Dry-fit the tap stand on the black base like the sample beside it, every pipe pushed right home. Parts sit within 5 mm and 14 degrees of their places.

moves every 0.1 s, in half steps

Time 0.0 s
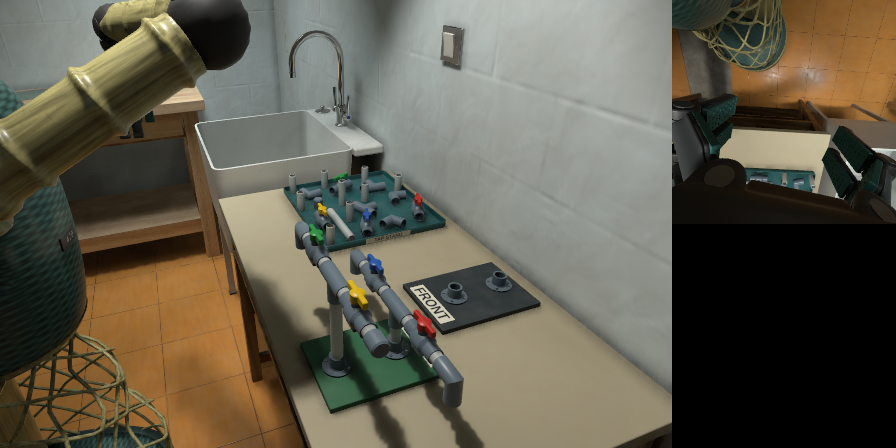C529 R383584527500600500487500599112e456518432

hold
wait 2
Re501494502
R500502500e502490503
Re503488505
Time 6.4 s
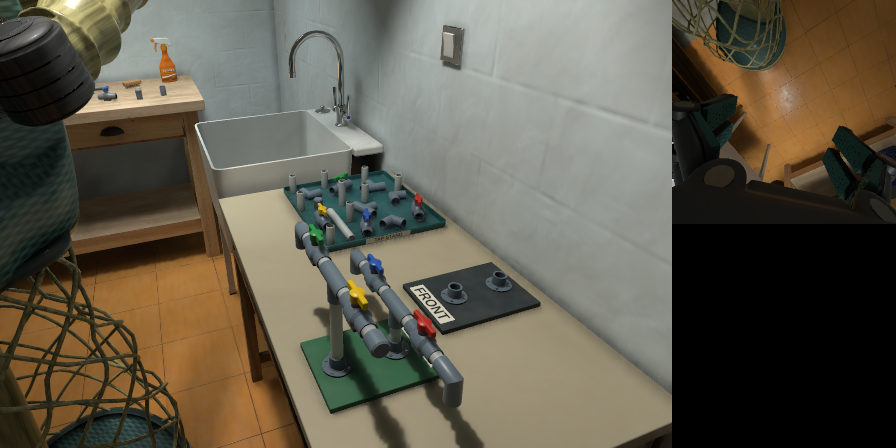C529 R286584543500600500411500545112e399492558

B556500501
B553500501
B546500501
B535500501
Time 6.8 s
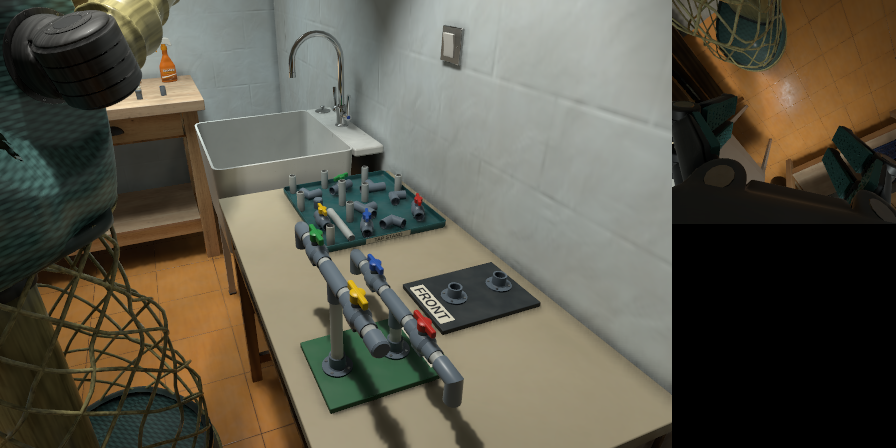C529 R296584563500600500411500545112e409493578

B521500500
B508500498
B501500490
B499500478
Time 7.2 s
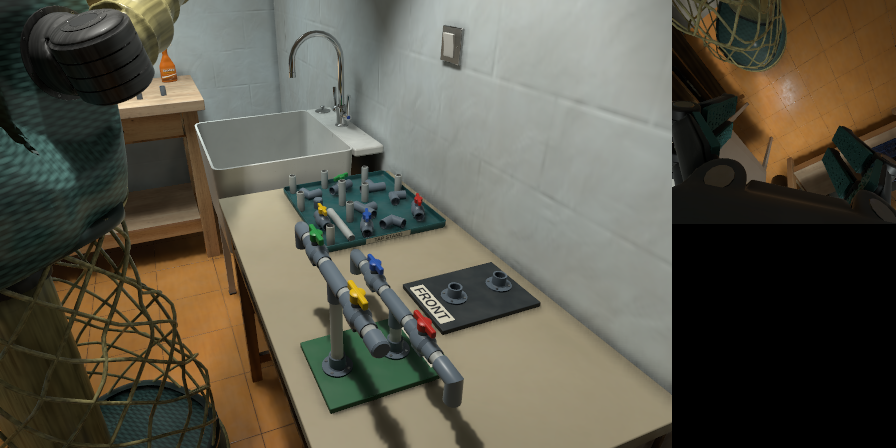C529 R298584568500600500411500546112e413493582

B499500466
R504500502 B499500456
B500500446
B500500437
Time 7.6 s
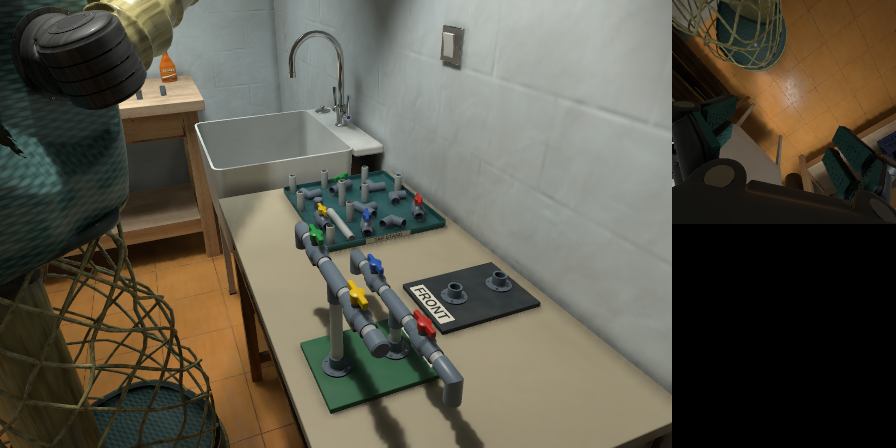C529 R312584573500600500417500556112e426492573

R502500499 B500500431
R503500501 B499500426
B500500422
B500500420
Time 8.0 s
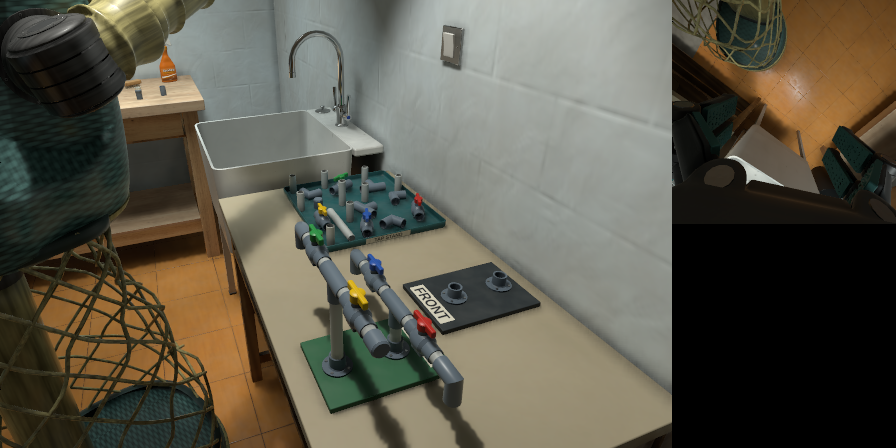C529 R335584578500600500432500573112e447493553

B500500421
B500500424
B500500429
B500500435
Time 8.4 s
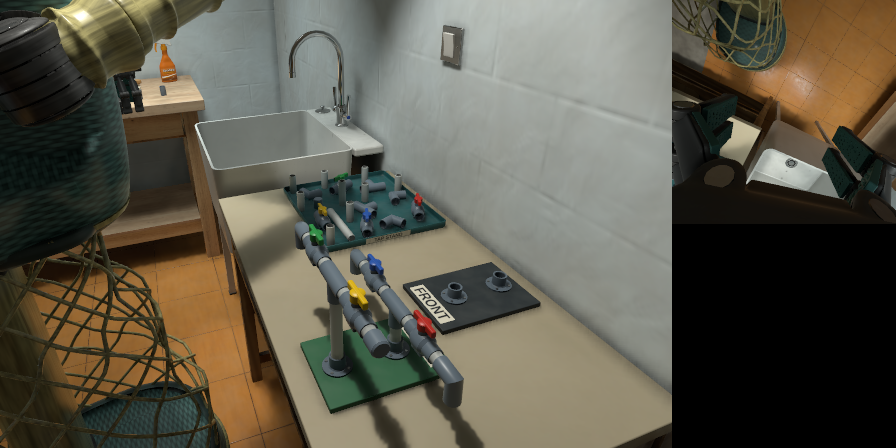C529 R361584577500600500450500587112e464493528

B500500443
B500500452
B500500463
R498500501 B500500474
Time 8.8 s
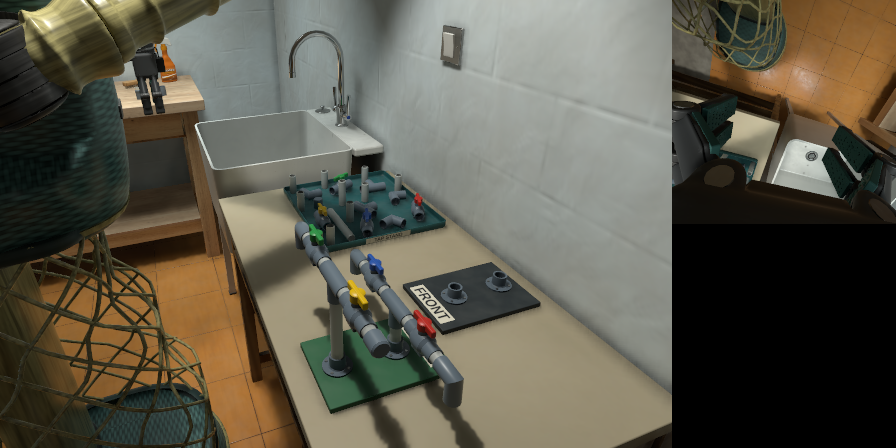C529 R377584574500600500463500593112e472493509

B500500486
R497500502
hold
hold
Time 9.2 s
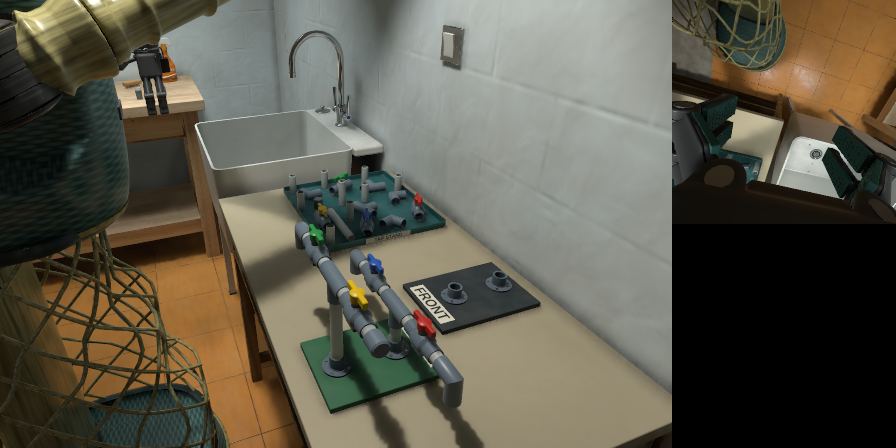C529 R379584573500600500466500594112e472493507

hold
hold
R523494491500504500500
R549492485500510500500
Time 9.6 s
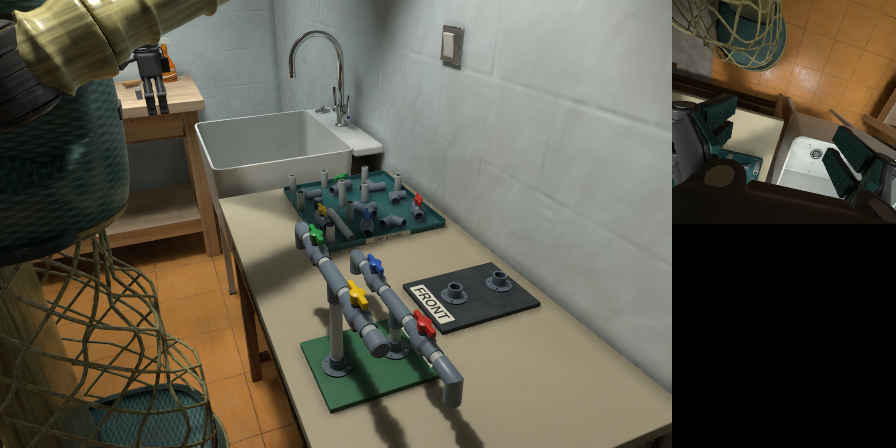C529 R380584573500600500466500594112e473492505

R578502475500520500500
R593518468500530500460
R598528465500534500460
R597532468500534500460
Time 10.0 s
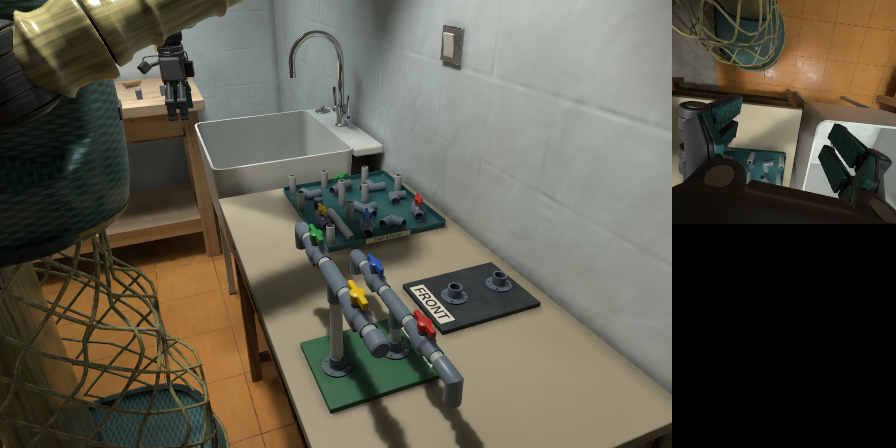C529 R399587567500600501486499599094e484492491

R595534469500534500460
R595536469499534498465
R596538466499534498500
R594540467499534498500
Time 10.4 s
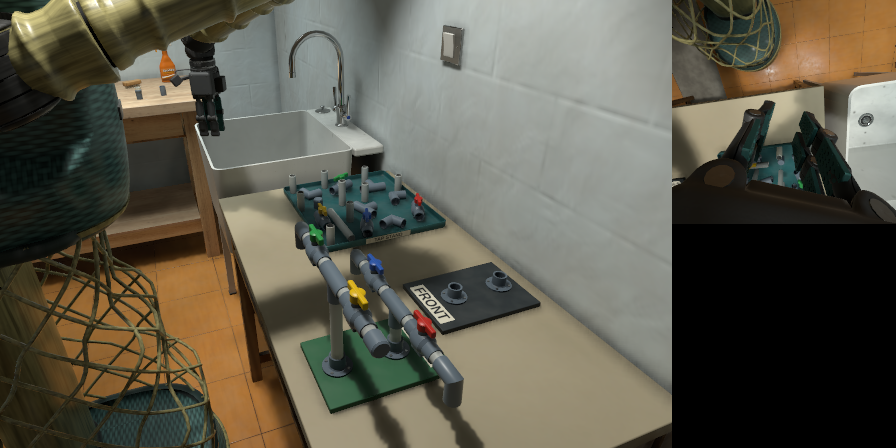C529 R420594560500600501511499599036e494494476

R593540468500534500500
R594540470500534500500
R595542469499534498500
R594542470499534498500
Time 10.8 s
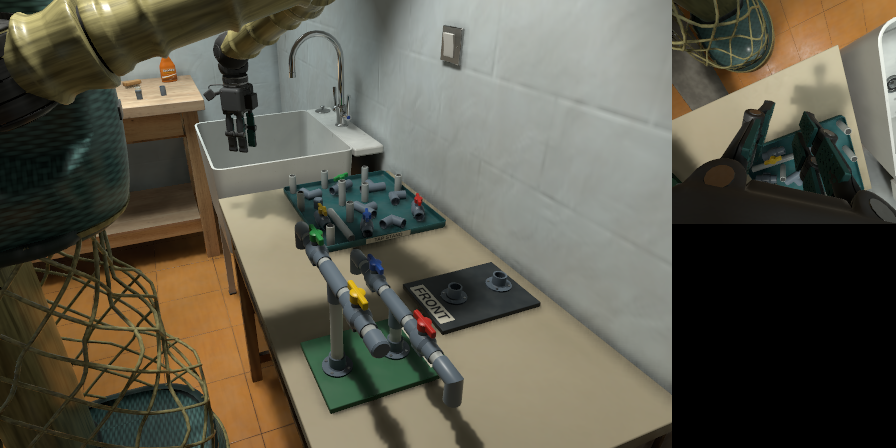C529 R440603553500600500536500593035e501498461

R594544470500534500500
R594544470500536500500e525532436
R593544468499536498500
R593546468499534498500
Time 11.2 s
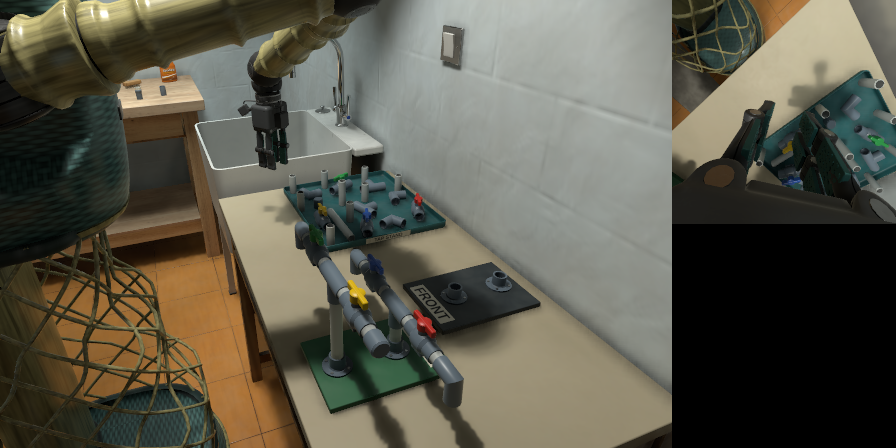C529 R461613546499600500559500581035e506504448

R592546471499534498500
R590548472500534500500
R591548469502534499500
R591550469501534497500
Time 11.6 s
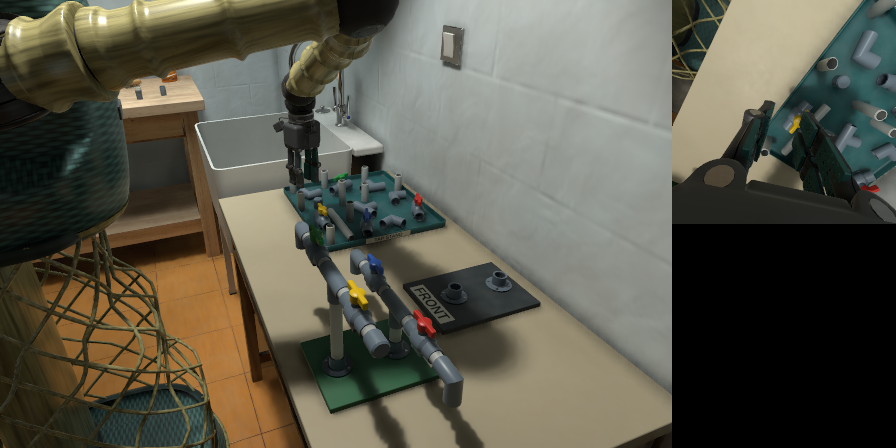C529 R480624539499600500578501563035e509510437

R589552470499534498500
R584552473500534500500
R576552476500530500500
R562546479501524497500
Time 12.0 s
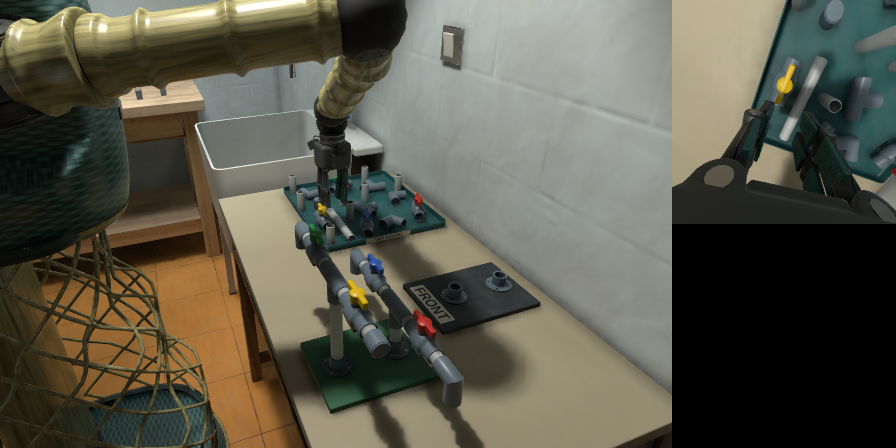C529 R499635533499600500591501542035e511517431

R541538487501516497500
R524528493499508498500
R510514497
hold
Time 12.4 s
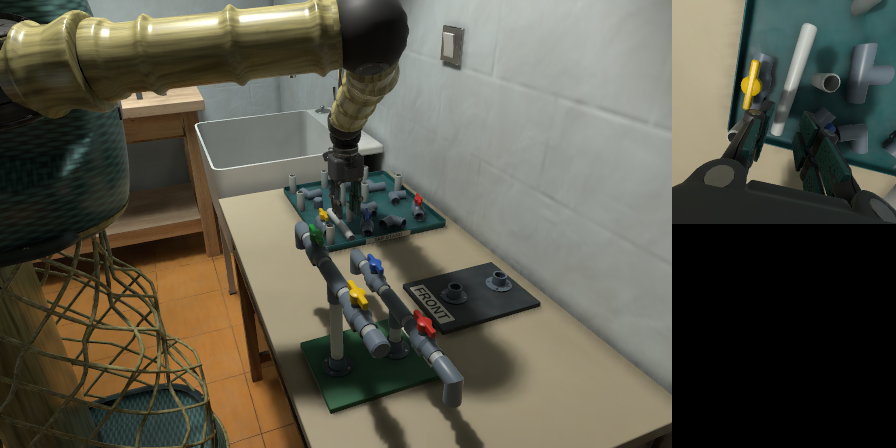C529 R505641531500600500594500535035e511521430

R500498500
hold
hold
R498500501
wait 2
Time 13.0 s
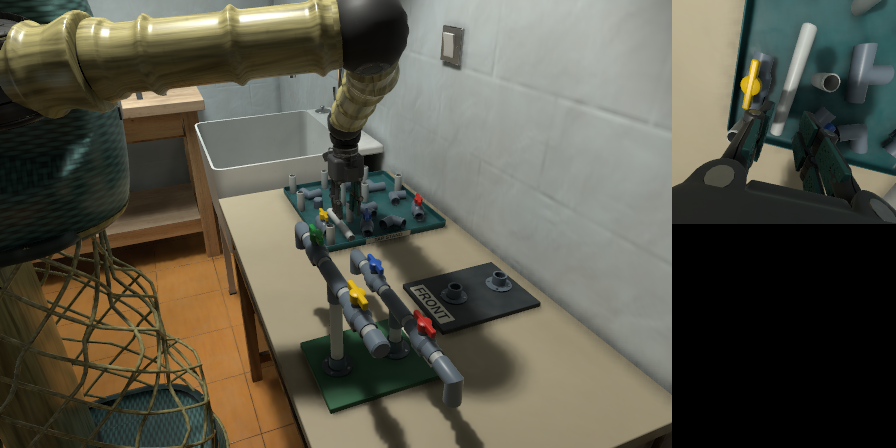C529 R505641531500600500594500535035e511521430

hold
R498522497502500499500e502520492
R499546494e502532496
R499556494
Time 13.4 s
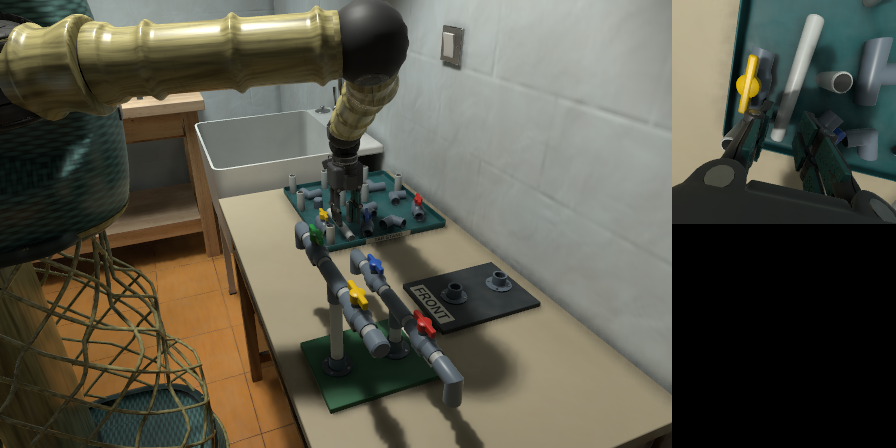C529 R505648530500600500594499535035e511525429

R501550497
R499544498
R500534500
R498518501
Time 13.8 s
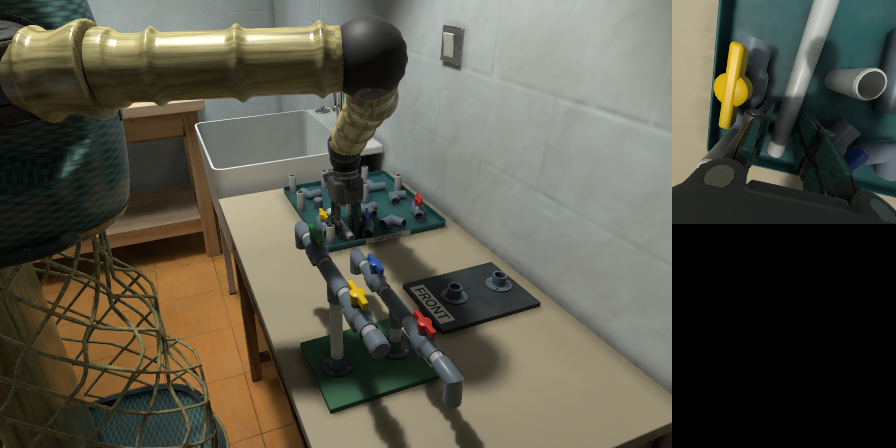C529 R505656530500600500594500535035e511530431

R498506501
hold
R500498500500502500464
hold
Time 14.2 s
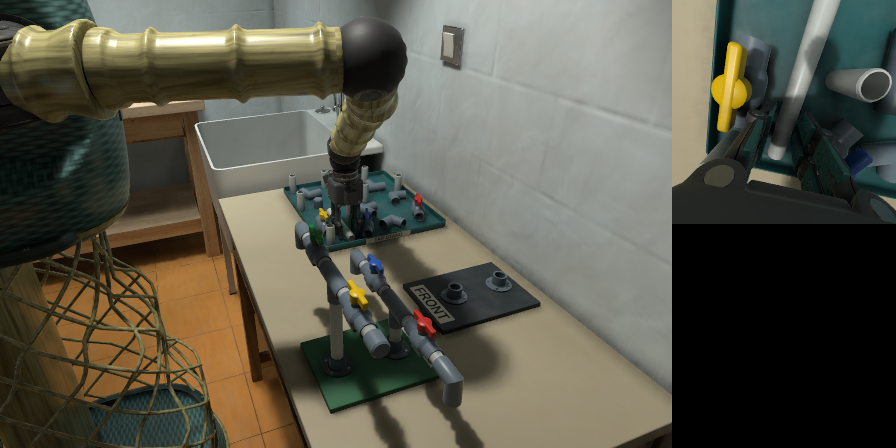C529 R505656530500600500594499534031e511531432

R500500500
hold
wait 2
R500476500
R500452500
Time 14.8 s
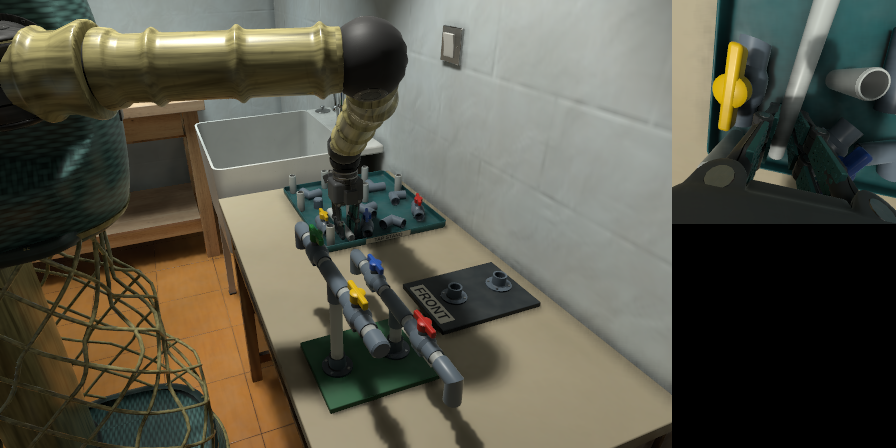C529 R505655530500600500594499534021e511529431

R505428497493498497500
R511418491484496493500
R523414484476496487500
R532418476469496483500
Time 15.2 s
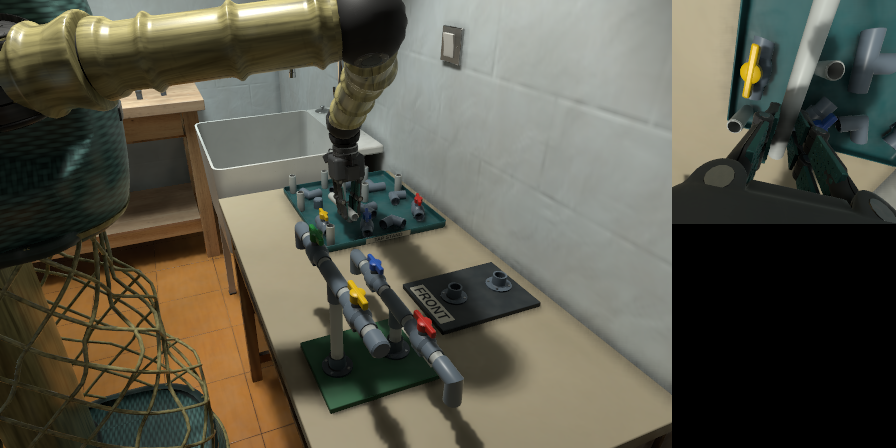C529 R508638528506599491593498536021e510516433

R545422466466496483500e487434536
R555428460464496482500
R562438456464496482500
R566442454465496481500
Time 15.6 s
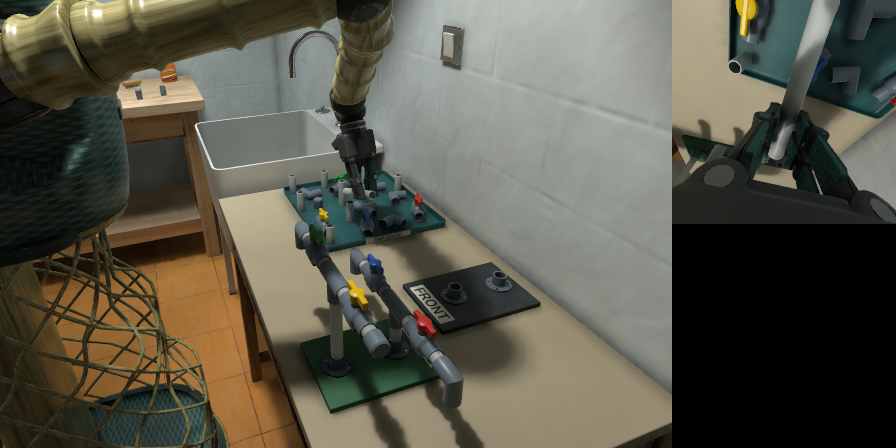C529 R519623520519593468591495540021e507503439

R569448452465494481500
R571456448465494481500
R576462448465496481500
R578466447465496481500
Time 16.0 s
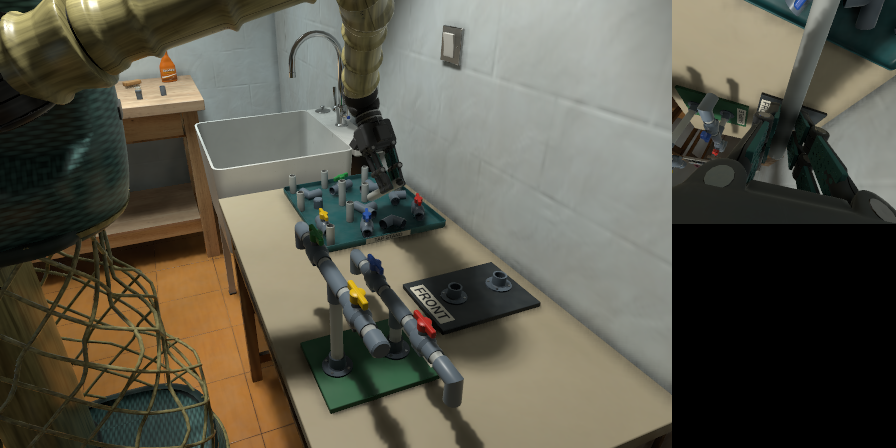C529 R534614509532579448589494545021e504495445

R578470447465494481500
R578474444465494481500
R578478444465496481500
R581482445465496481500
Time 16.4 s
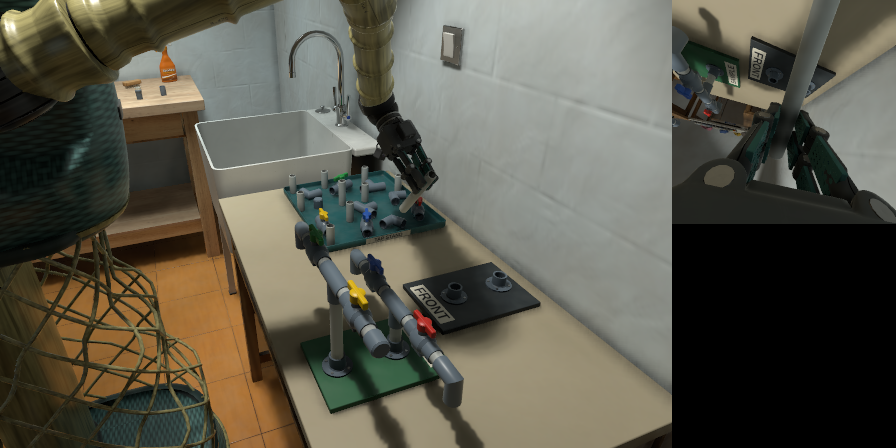C529 R550608497543560432587494549021e502493451

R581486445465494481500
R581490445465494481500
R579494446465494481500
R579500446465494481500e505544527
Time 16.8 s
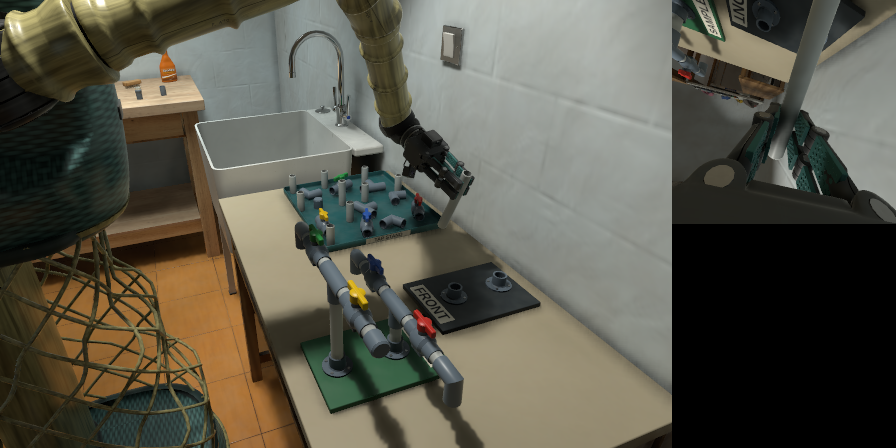C529 R565606487550538423585496553021e502497458

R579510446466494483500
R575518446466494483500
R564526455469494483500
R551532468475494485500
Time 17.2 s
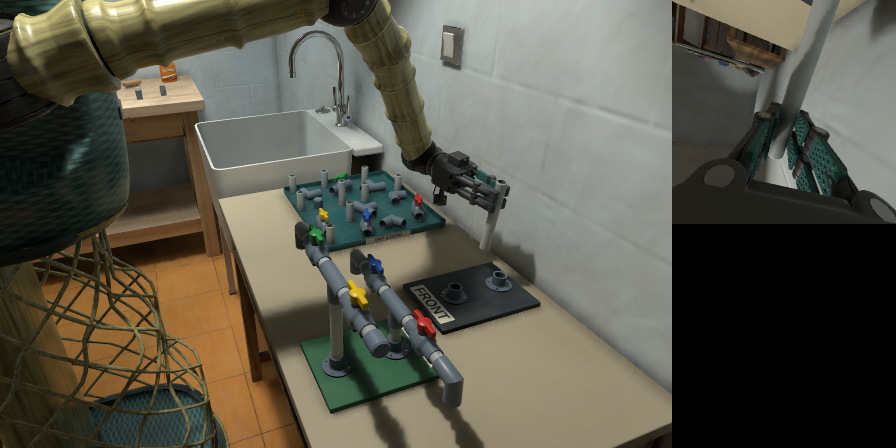C529 R583609474557509418582499557021e503510464

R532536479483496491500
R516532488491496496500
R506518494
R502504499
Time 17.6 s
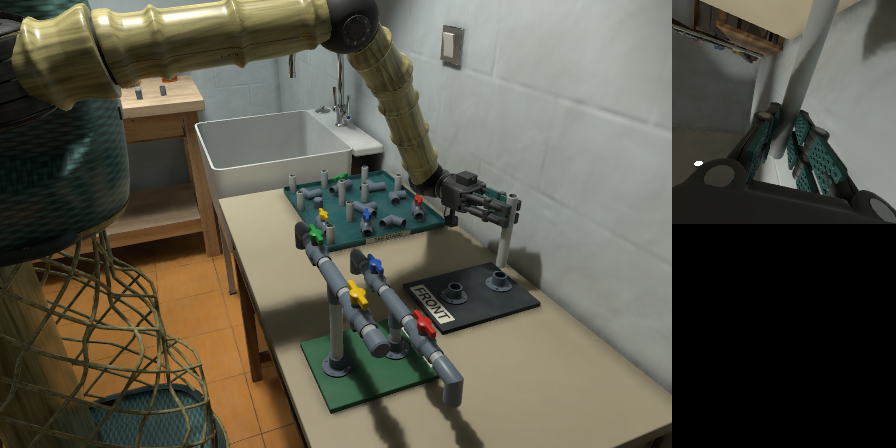C529 R588615471559500419581500559021e503519466

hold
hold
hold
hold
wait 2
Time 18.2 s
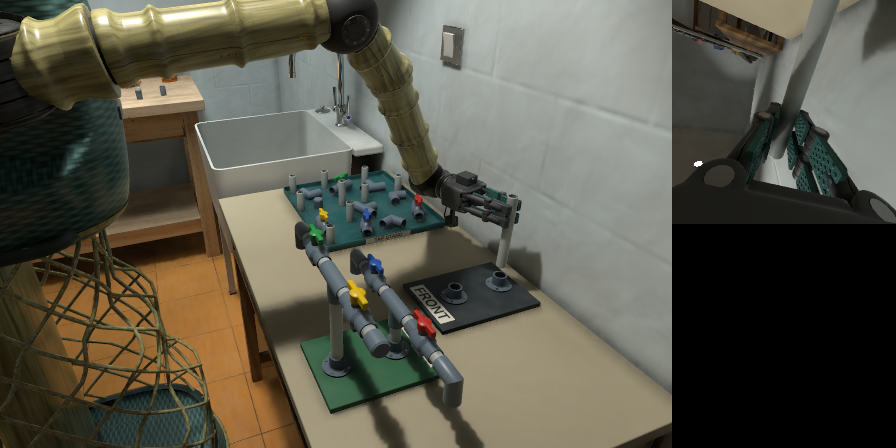C529 R588615471559500419581500559021e503519466

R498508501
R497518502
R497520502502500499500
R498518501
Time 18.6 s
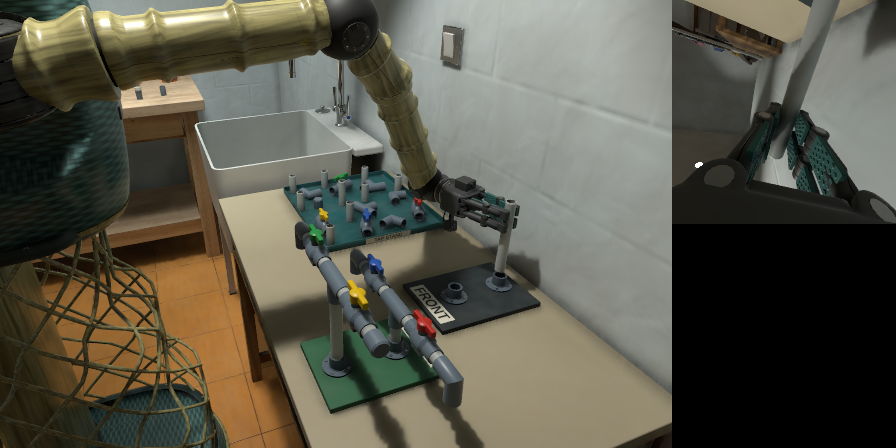C529 R588619471559500419581499559021e503522467

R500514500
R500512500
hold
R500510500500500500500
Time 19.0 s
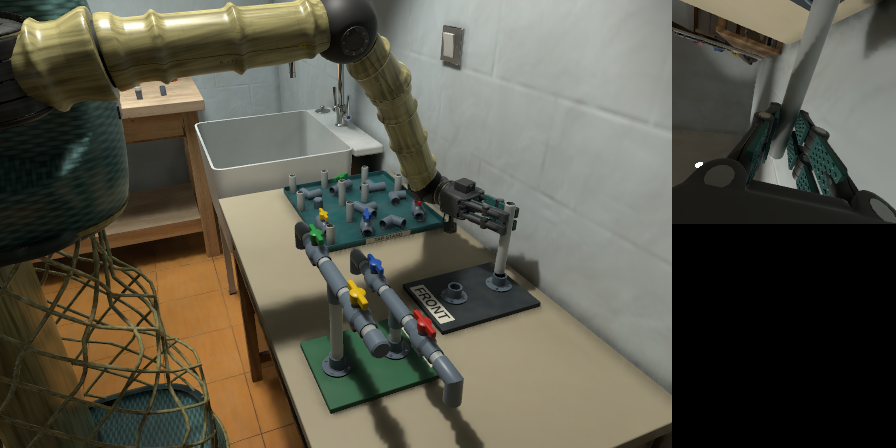C529 R588620471559500419581500559021e503524467

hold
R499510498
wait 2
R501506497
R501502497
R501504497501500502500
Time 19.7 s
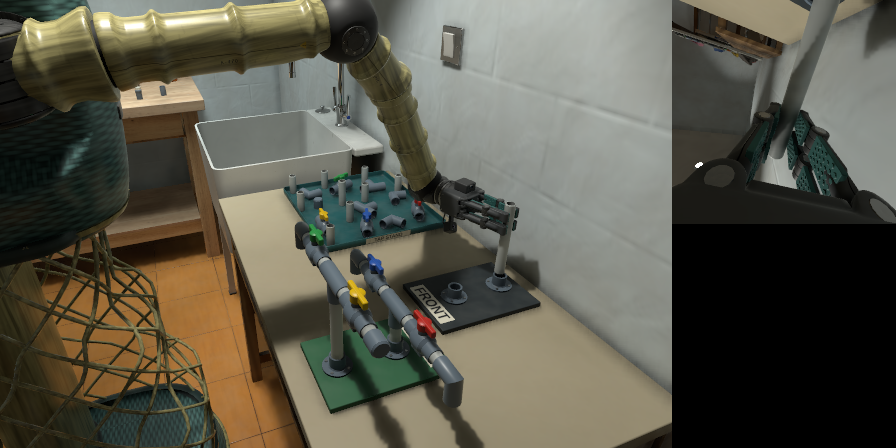C529 R588620471559500419581500559021e504523467

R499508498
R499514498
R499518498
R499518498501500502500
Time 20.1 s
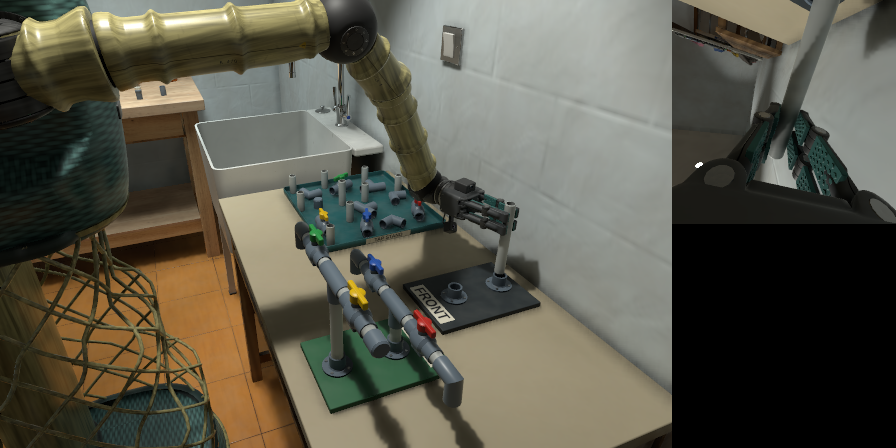C529 R588620471559500419581499559021e504524467

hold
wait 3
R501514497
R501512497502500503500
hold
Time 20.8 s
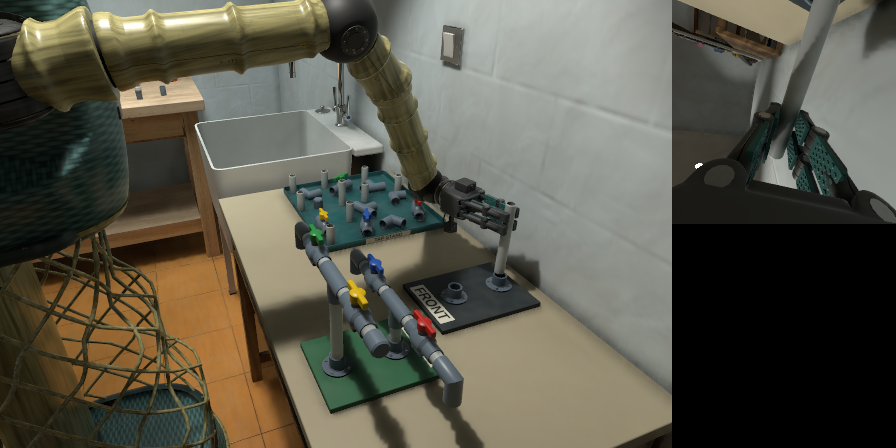C529 R588620471559501419581499559021e504523467

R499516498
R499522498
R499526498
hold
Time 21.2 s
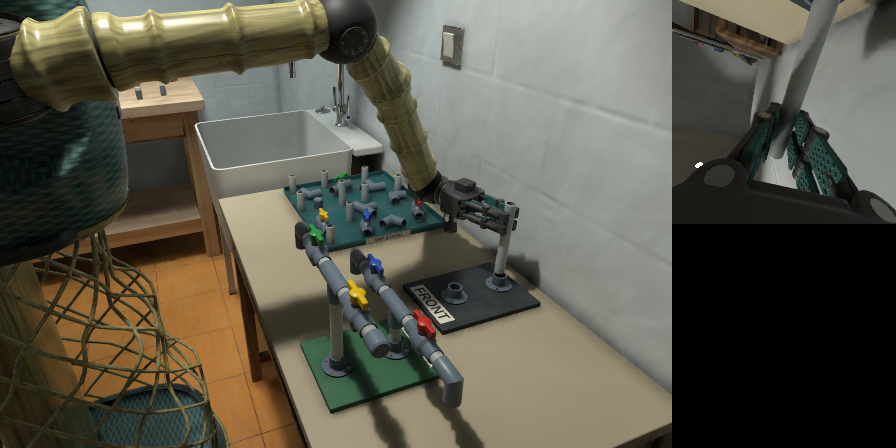C529 R588620471559500419581500559021e504524467

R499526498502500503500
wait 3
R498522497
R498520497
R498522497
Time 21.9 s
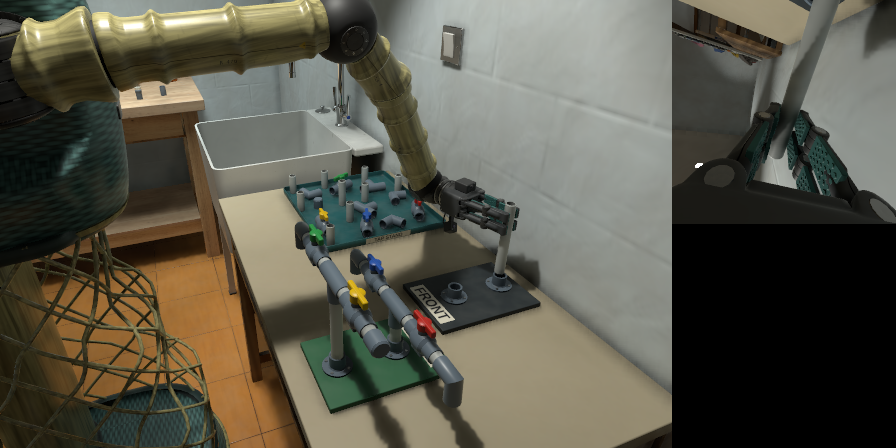C529 R588620471559501419581500559021e504524467

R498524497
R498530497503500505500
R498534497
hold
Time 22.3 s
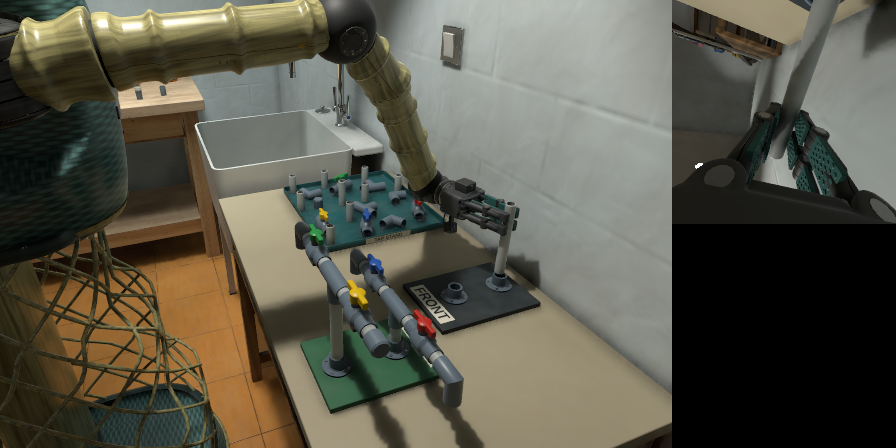C529 R588620471559500419581499559021e504524467

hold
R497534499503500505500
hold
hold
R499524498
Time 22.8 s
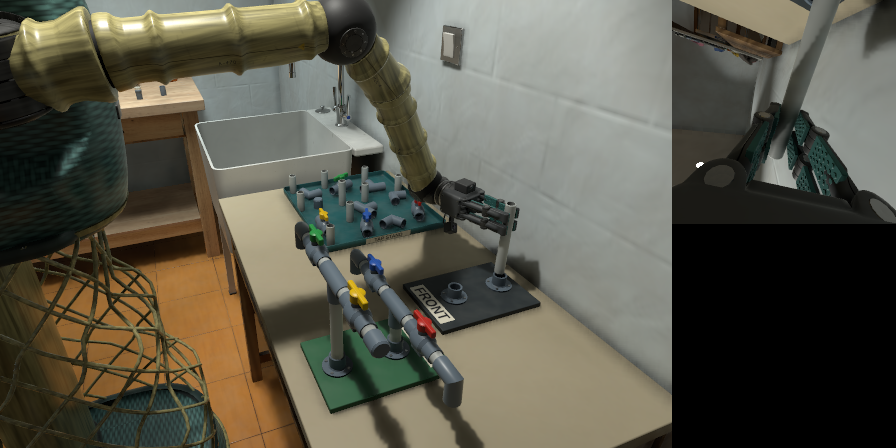C529 R588620471559500419581499559021e504524467

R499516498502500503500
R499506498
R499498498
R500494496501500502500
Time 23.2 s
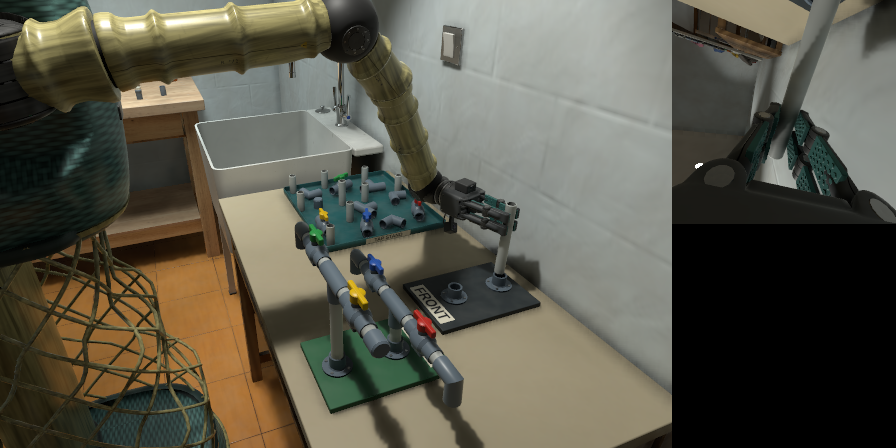C529 R588620471559501419581500559021e504523466

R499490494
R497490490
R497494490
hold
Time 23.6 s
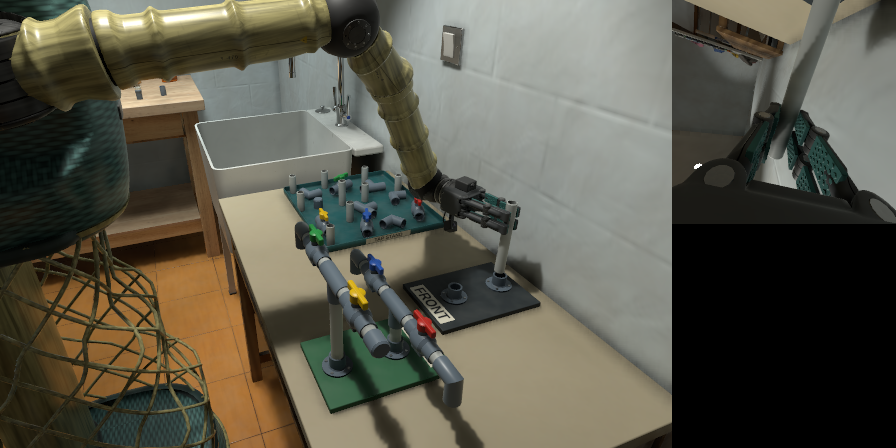C529 R587618469559501419581500559021e504520465

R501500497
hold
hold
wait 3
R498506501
